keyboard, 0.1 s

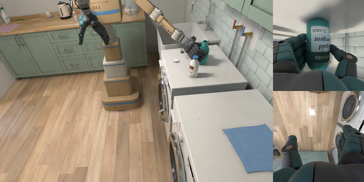R -342 478 1112, 0 100 0, 100 0 2, 156, tips 0 -96 181, 43 93 184, 14 93 184, -14 93 184, -43 93 184. L 483 739 1260, 76 47 -44, 51 -1 86, 69, tips 0 48 179, 43 -47 183, 14 -47 183, -14 -47 183, -43 -47 183. Camera 1683, -6 66 75, 100 10 0

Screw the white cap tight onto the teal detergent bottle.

R> s1 L> a6 r9 w8 x15
